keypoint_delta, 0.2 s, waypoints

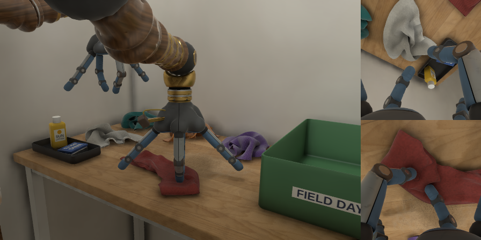R -1 314 705, 0 100 -8, 4 8 100, 30, tips 0 -25 179, 146 0 158, 0 25 179, -146 0 158. L -231 140 993, 0 100 0, 69 1 -72, 41, tips 0 30 179, 146 0 158, 0 -30 179, -144 0 160. Base. Camera 339, 0 25 97, 100 0 0

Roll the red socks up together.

R500501497501500509500498490t500504500i501500500m500495500r500500500 L500500500497500503503500497t500500500i500500500m500500500r497500497 B500500500
